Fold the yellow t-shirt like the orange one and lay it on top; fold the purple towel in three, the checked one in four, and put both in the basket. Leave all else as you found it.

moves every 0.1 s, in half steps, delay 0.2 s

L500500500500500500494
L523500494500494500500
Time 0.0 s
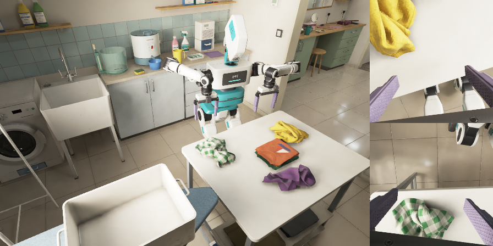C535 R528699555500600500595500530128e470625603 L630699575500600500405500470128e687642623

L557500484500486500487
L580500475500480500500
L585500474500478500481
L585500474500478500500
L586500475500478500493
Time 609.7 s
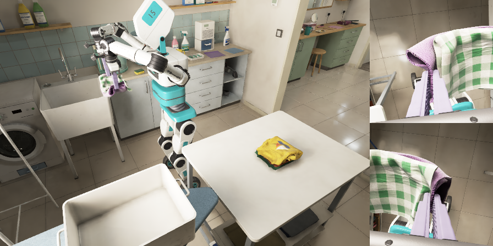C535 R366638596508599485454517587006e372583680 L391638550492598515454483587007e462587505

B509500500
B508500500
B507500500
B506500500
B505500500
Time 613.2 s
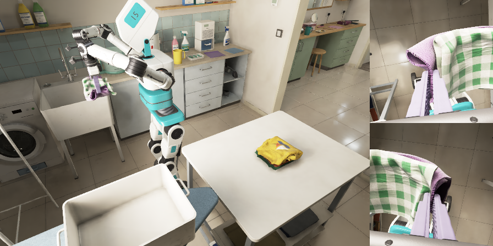C535 R343638585508599485454517587006e350583669 L369638538492598515454483587007e439587493

B503500500
B504500500
B505500500
B507500500
B508500500
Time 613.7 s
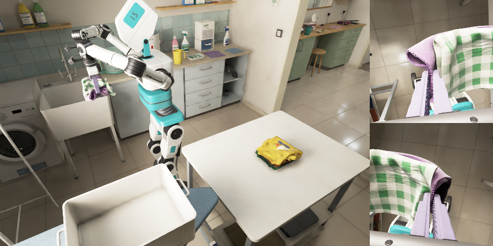C535 R342638584508599485454517587006e349583668 L368639537492598515454483587007e439587493

B509500500
B509500500
B509500500
B510500500
B511500499
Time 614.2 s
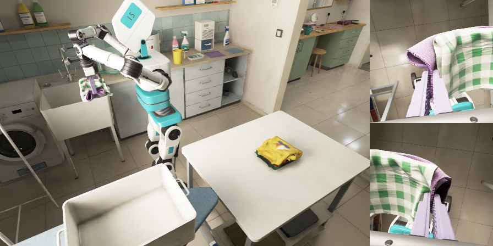C535 R338638582508599485454517587006e345583666 L363638535492598515454483587007e435587491

B511500499
B510500500
B510500500
B510500500
B509500500
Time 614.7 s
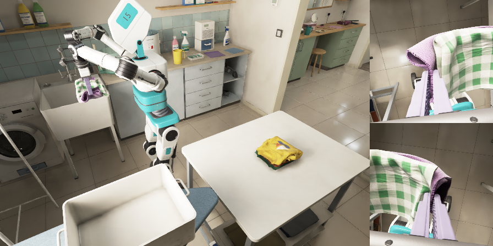C535 R333638579508599485454517587006e340583664 L358638533492598515454483587007e430587488

B508500500
B508500500
B507500500
B506500500
B504500500
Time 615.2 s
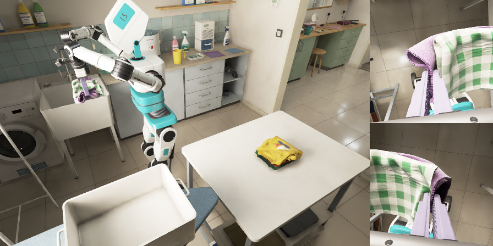C535 R329638577508599485454517587006e335583661 L354638531492598515454483587007e425587486

B503500500
B502500500
hold
B501500500
B502500500
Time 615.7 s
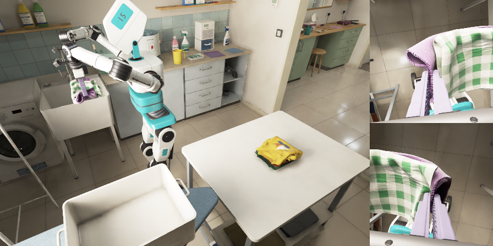C535 R327638576508599485454517587006e334583660 L352638530492598515454483587007e423587485

B503500500
B504500500
B506500500
B507500500
B508500500
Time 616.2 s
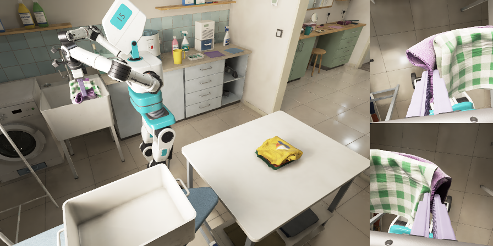C535 R326638576508599485454517587006e332583660 L351638529492598515454483587007e422587484

B508500500
B509500500
B510500499
B510500499
B510500500
